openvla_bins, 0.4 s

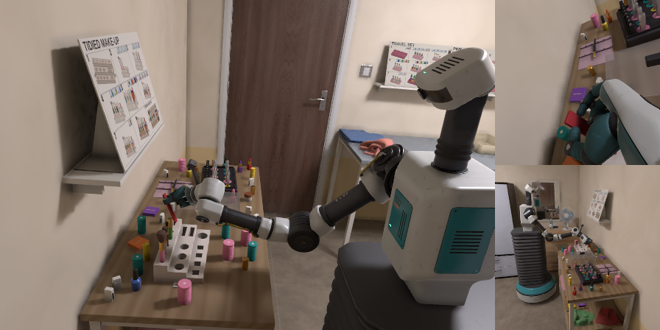R -289 122 1212, -91 38 13, 6 -19 98, 9, tips 18 29 107, 18 62 108, 7 44 66, -10 41 59, -22 41 54. Base. Camera 751, 8 -92 -39

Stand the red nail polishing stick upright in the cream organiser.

121 131 130 127 127 128 16 128 128 128 128 128 128 128 128 128 128 128 128 128 128 128 128 128 128
